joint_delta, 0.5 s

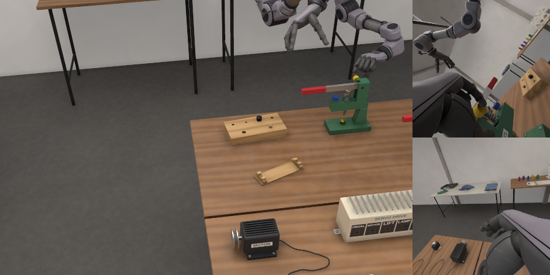R joints 60 0 81 136 103 -82, 722 -307 555, 69 -13 -71, -27 -96 -9, 96, tips 15 -12 123, 26 105 124, 5 106 125, -16 106 122, -40 102 103. L joints 14 11 85 87 -79 -95, 519 112 209, 34 -60 -72, 3 78 -63, 23, tips 15 -20 124, 23 -73 126, 5 -43 74, -11 -40 66, -27 -38 59. Torso joints 628. Base. Camera 1950 -1148 1330, -73 28 -62, 38 92 -4

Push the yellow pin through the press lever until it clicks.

R503500496500499501500t500500500i500500500r500500500 L521493472494498491500i500500500m500500500r500500500l500500500 B500500500
